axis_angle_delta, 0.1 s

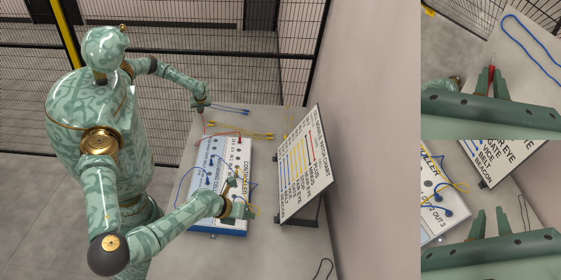R 479 -347 187, 68 18 -71, 66 -55 50, 22. L 392 467 36, 1 38 -93, 100 3 2, 12. Base. Camera 309 -888 1024, 7 74 -67, 99 -12 -2

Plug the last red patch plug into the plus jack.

right position: 0.0 0.0 0.0
left position: 0.8 -4.6 0.8; rotation: -0.99 -0.14 0.07 15.0; gripper: 0.0
base: 0.0 0.0 0.0
